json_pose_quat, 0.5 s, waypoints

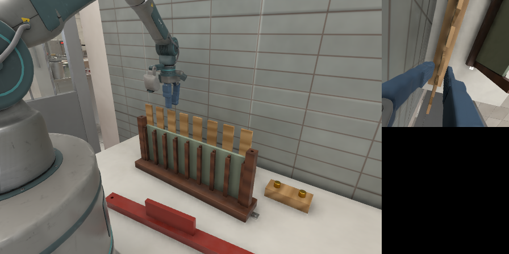R 588 397 225, -1 0 -100, -96 -29 1, 25. Base. Camera 102 -425 534, 54 74 -40, 80 -60 0
{"arm": {"position": [0.588, 0.397, 0.225], "rotation": [0.003, 0.802, -0.597, -0.004], "gripper": 0.025}, "base": [0.000, 0.000, 0.000]}

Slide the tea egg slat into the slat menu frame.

{"arm": {"position": [0.591, 0.398, 0.200], "rotation": [0.001, 0.802, -0.598, -0.001]}}
